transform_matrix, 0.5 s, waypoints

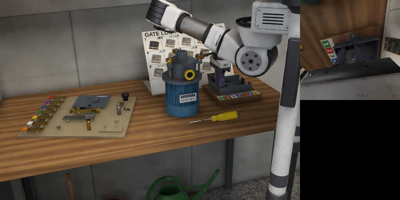R 471 -364 63, 0 0 -100, 69 -72 0, 25. Base. Camera 10 1050 663, 46 -79 -41, -88 -48 -5
matrix: 0.723 0.690 -0.001 0.471 0.690 -0.723 -0.003 -0.364 -0.003 0.001 -1.000 0.063; gripper: 0.025
base: 0.000 0.000 0.000

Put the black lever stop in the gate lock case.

matrix: 0.724 0.690 -0.002 0.471 0.690 -0.724 0.000 -0.364 -0.002 -0.002 -1.000 0.063; gripper: 0.040
base: -0.001 0.000 0.000
